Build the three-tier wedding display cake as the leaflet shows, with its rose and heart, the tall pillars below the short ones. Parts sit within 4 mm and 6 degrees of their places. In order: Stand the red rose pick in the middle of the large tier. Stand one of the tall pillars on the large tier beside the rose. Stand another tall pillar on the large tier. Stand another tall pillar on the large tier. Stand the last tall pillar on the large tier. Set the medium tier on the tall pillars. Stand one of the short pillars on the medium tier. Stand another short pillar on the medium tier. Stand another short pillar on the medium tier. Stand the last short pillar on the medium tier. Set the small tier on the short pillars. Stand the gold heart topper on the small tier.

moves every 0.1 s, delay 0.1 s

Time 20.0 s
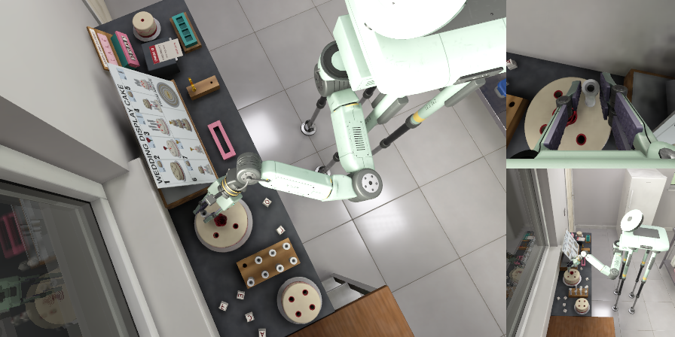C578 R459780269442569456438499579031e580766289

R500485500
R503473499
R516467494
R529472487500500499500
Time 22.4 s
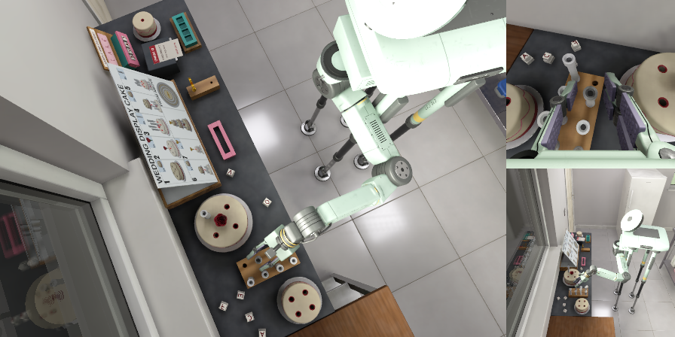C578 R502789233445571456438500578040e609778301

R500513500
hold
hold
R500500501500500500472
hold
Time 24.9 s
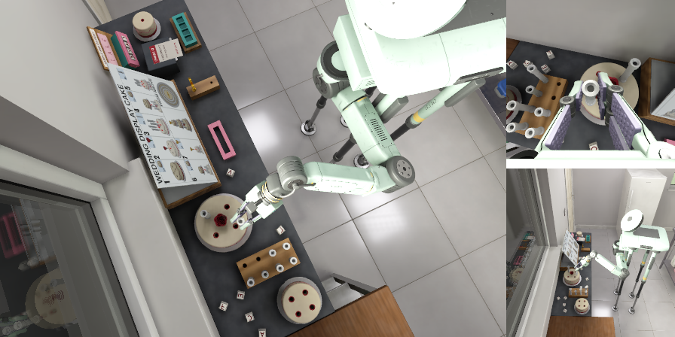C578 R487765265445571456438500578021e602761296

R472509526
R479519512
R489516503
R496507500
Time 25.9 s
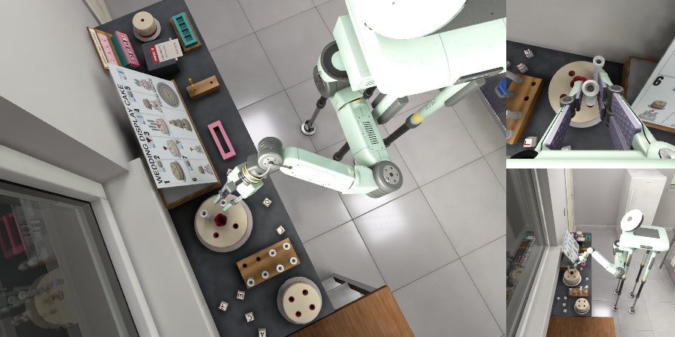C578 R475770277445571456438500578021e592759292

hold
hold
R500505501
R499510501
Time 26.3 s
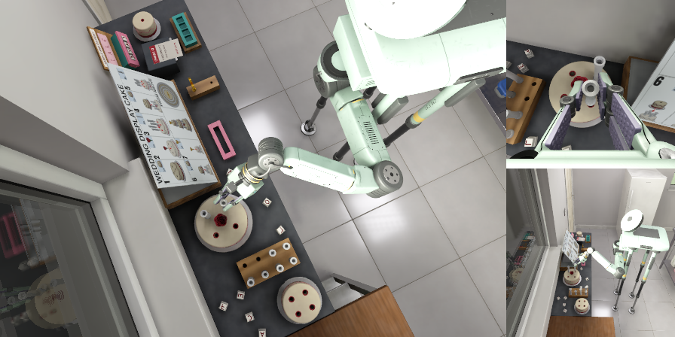C578 R475770276445571456438500578021e593759292

R499516500
R500519500
R500519500
R500517501
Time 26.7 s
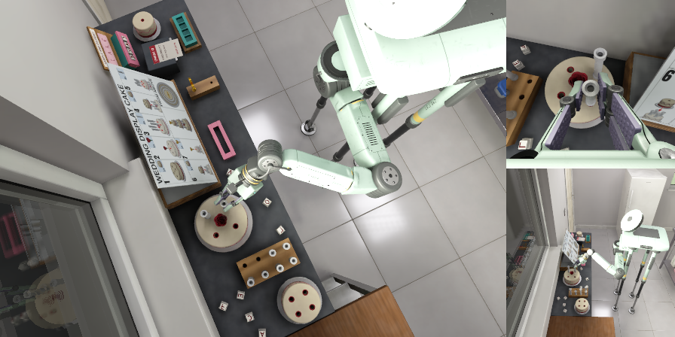C578 R475777277445571456438500578021e593762292

R500511500
hold
hold
R500501500501500500510
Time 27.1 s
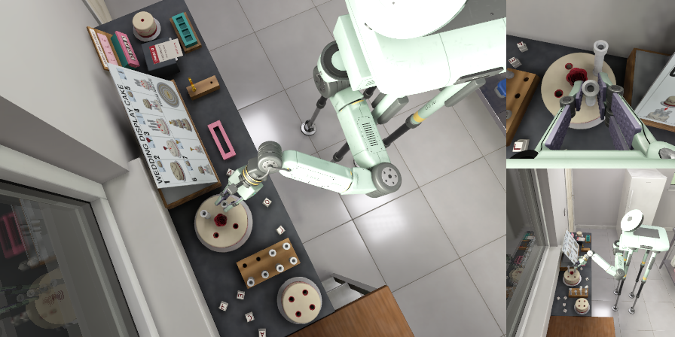C578 R475780277445571456438500578021e594765293

hold
R500501500500500500500
hold
R500491499500500500509
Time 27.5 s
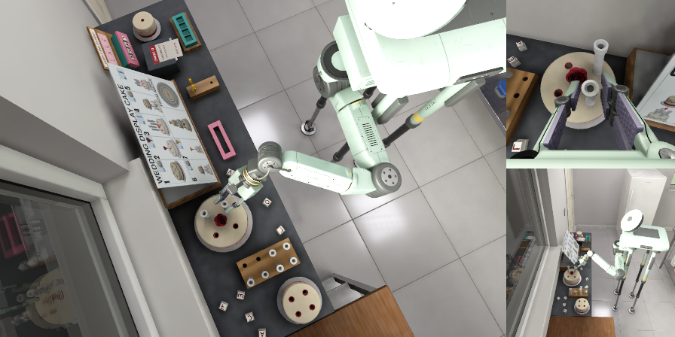C578 R475780277445571456438500578031e594765293

R500475498
R503465489
R508465472499500501500
R513479457
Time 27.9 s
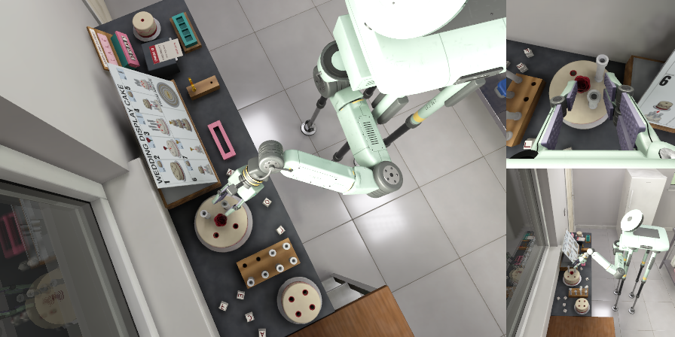C578 R476770274445571456438500578040e593761292

R517494448499499501500
R518508447
R519515446499499501500
R519518446
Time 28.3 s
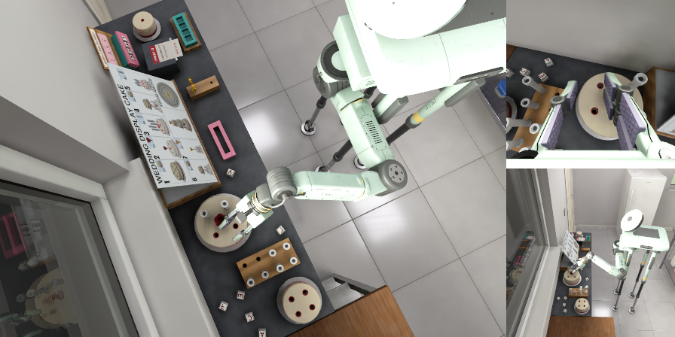C578 R483769253444570455437500578040e597762294

R518519448499500501500
R519520448498500501500
R519520449
R518519451499499501500
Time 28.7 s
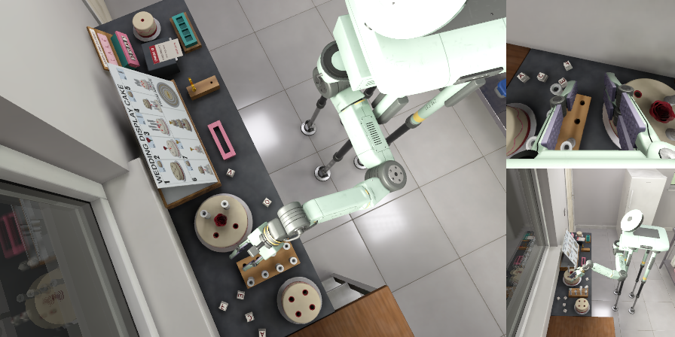C578 R490776231443568455438500578040e600769295

R514517457
R510513469
R505506486
R501501497
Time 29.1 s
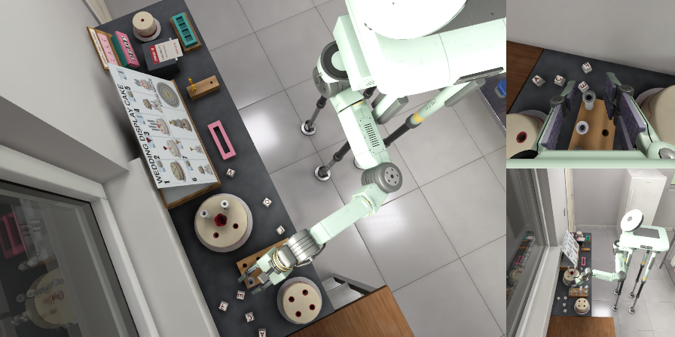C578 R496783215443568454437499578040e598773295

hold
hold
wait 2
R499499501
hold
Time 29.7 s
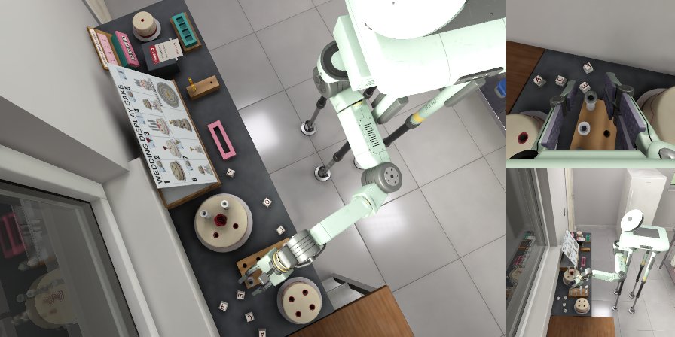C578 R496783215443568454437500578040e598773295

hold
hold
R500513501
R500525501
R501529500
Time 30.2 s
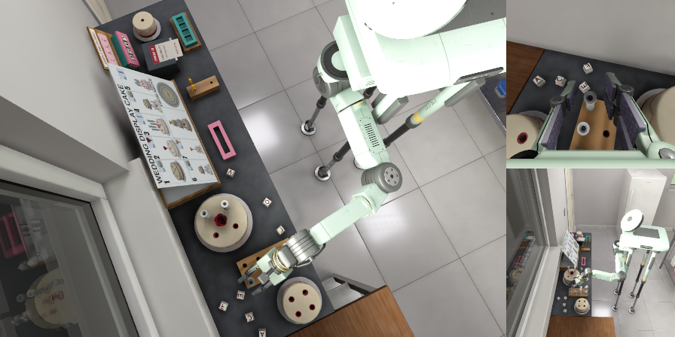C578 R496784216443568454437500578040e598774295

R501523500
R501513500
hold
hold
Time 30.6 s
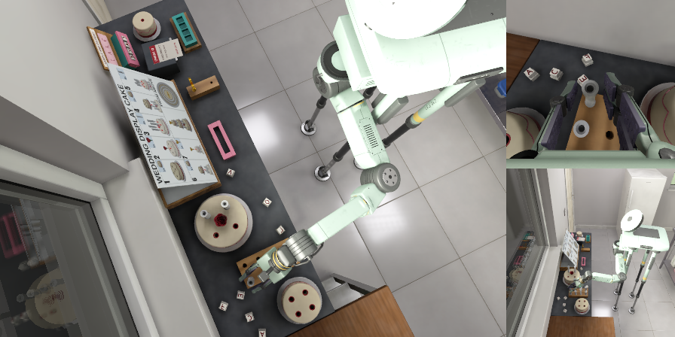C578 R496793216443568454437500578040e599780296

R499500500500500500472
hold
hold
hold
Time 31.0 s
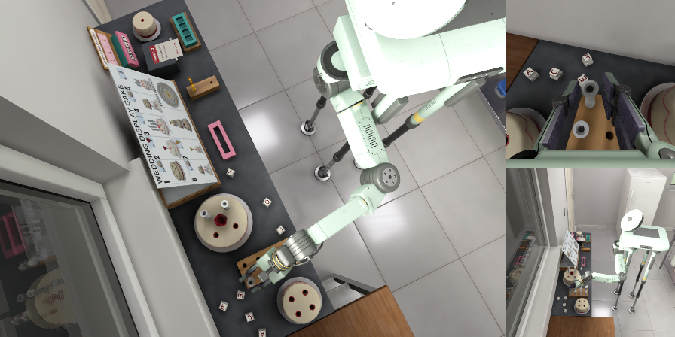C578 R496793216443568454437500578032e599780296

hold
hold
hold
hold
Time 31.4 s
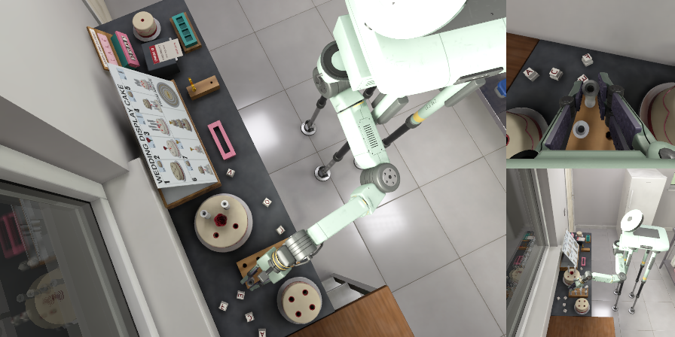C578 R496793216443568454437500578021e599780296

hold
hold
R500483500
R499466502
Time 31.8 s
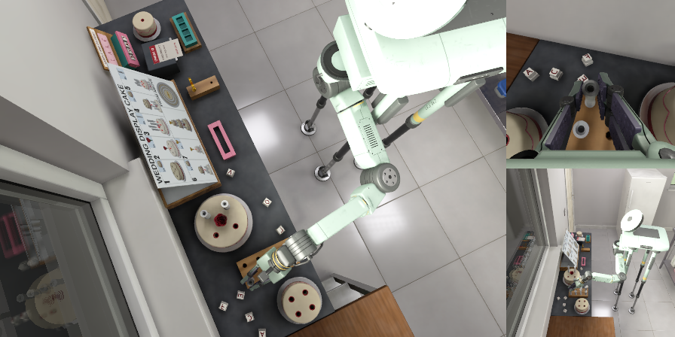C578 R496793216443568454437500578021e599780296

R492457511
R483459522
R473466533
R468474540
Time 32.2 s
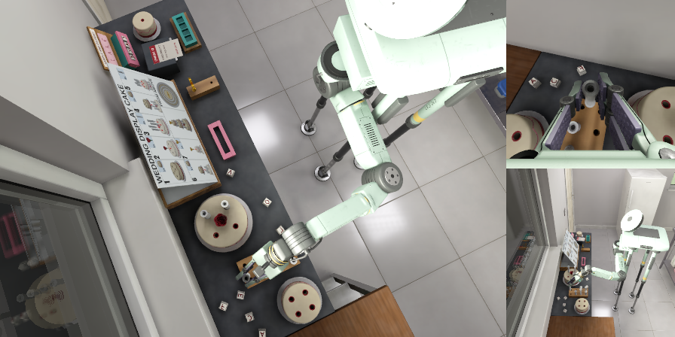C578 R491777222443568453437500577021e598771294

R465479543
R466482543
R465484544
R465489544501500501500
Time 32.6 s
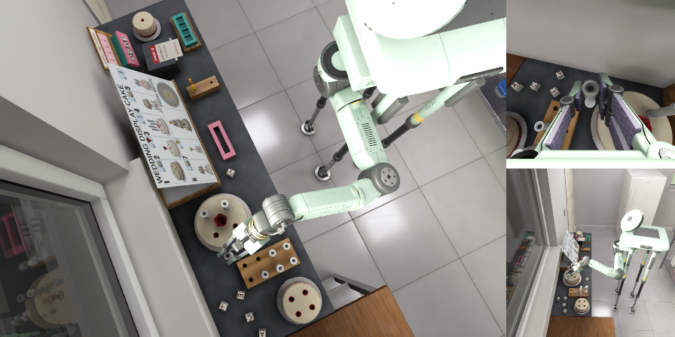C578 R477768240443568453437500577021e592764292

R473501534
R481512524
R490512512
hold
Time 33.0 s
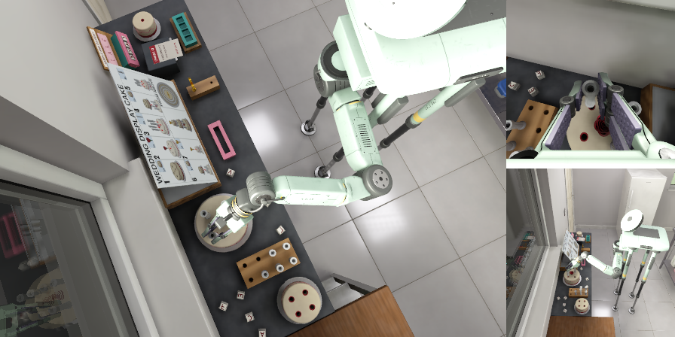C578 R467769252443568454436499577021e585761290

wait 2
R500500500
hold
R500504500
R500510500
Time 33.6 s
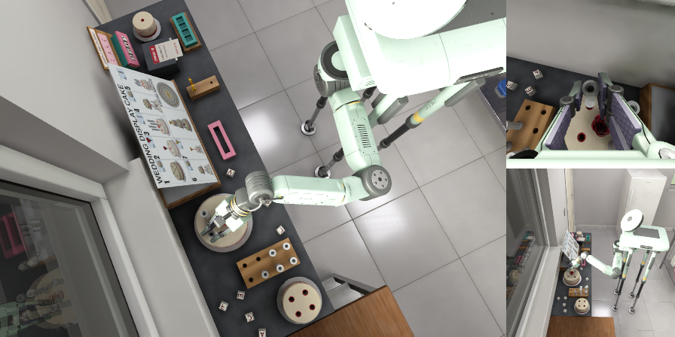C578 R466770253443568454437499577021e585762290

R501516500
R501519500
R500520500
R500517500
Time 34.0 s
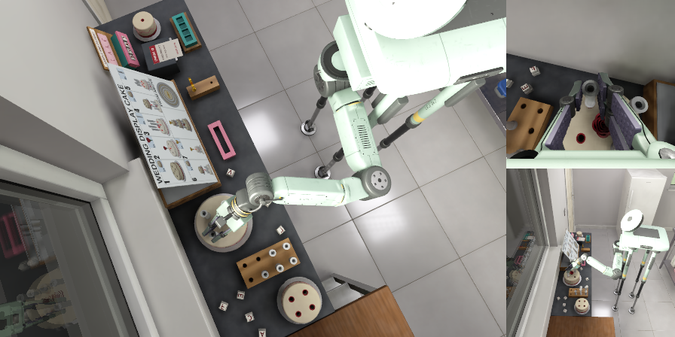C578 R467776253443568454437499577021e586765290

R500511500
hold
hold
R500501500500500500510
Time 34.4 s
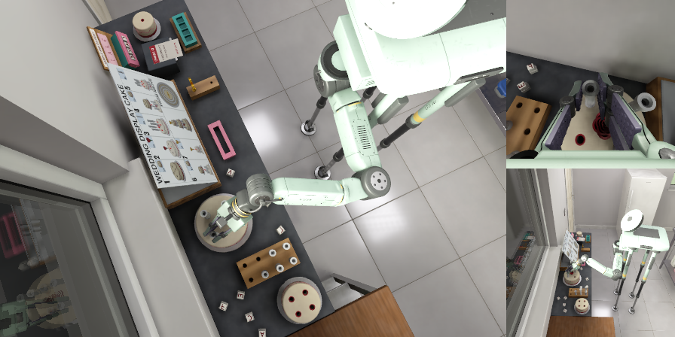C578 R467780253442567454437499577021e587768291

hold
hold
R499500500
hold
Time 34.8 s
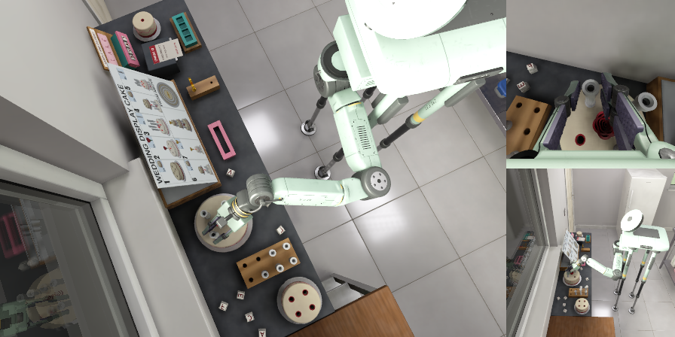C578 R467780253442567454437499577031e587768291

hold
R501492500500500500509
R501478500
R510469498500500499500
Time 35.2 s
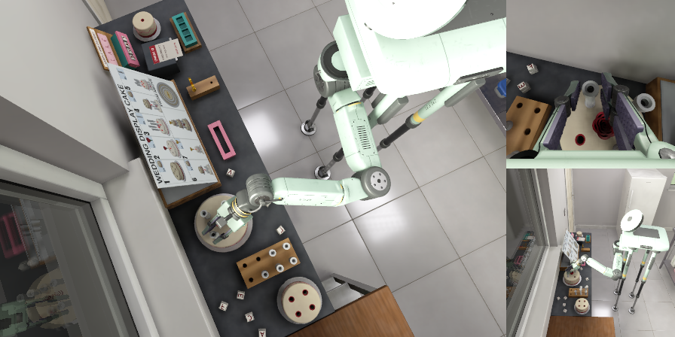C578 R467778253442567454437499577033e587768290

R526471496
R541481489
R547496482501500499500
R546508477
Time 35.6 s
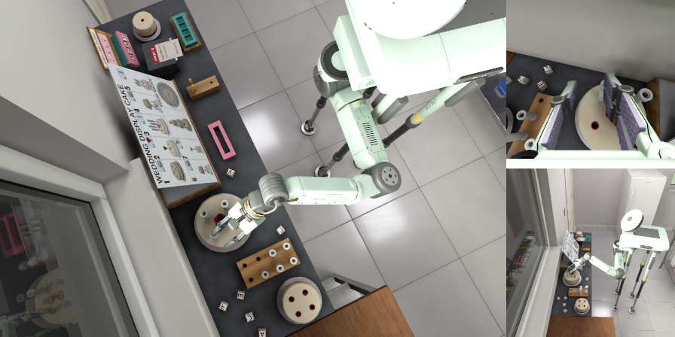C578 R478768250443568454436500577040e593763292

R545514474
R546516474500499499500
R545517475
R544517475
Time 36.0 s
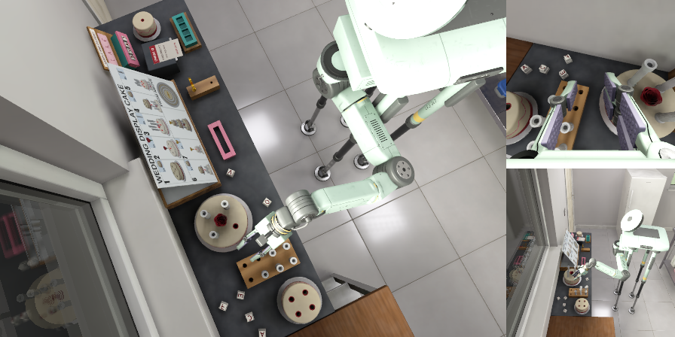C578 R497774240444569454436500577040e606769298

R544518474501500499500
R541516476
R536514479
R525510486500499499500
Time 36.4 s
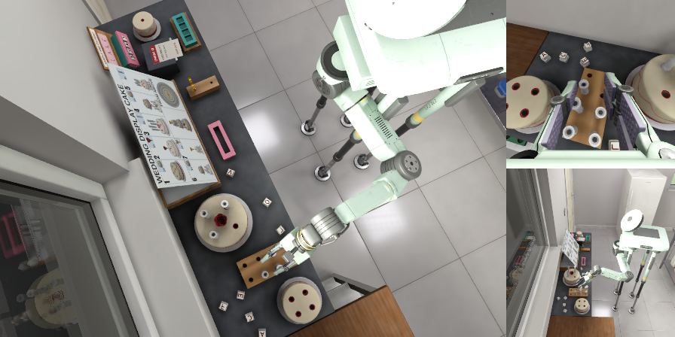C578 R516781229444570455436500577040e616776306

R512505493
hold
R499500500500500500500
hold
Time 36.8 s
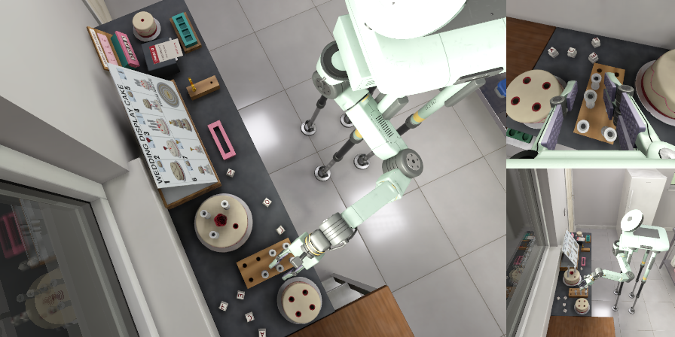C578 R519783227445570454436500577040e617777306

hold
R500512500
R500524500
R500529500
R500522500
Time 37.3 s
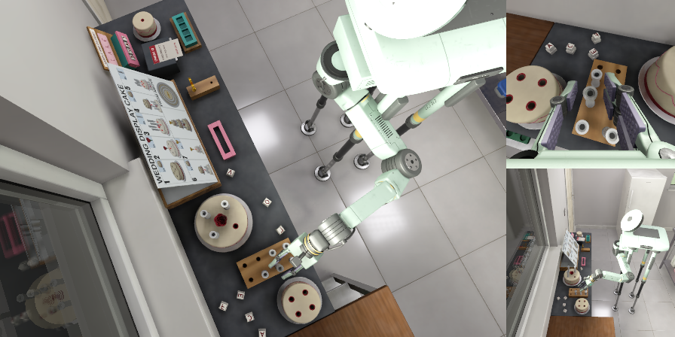C578 R519789227445570454436500577040e617780307

R500513500
R500505500
hold
R500500500500500500472
